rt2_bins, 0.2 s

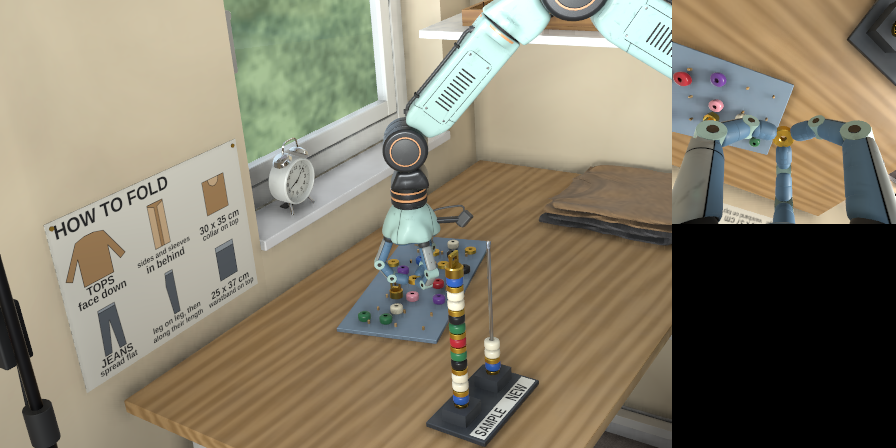R 474 260 113, 1 0 -100, -5 100 0, 18, tips 0 -18 132, 14 8 131, -15 8 132. Base. Camera -259 1373 817, 57 -72 -40, -80 -59 -10

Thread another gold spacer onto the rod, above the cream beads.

0 113 134 159 128 128 128 249 128 128 128 128 128 128 128 128 128 128 128 128
